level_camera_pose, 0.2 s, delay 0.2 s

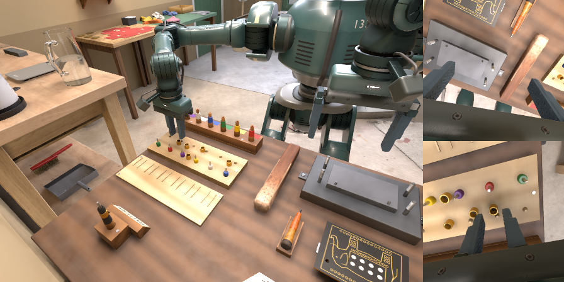R -124 400 563, 1 100 0, -83 0 56, 28. L 236 255 327, 0 100 0, -93 0 37, 110. Base. Camera 455, -3 61 79, 100 5 0
R469600391501600500417500556028 L559564332500600500407500537110 B500500500

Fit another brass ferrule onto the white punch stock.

R469603391501600500417501556028
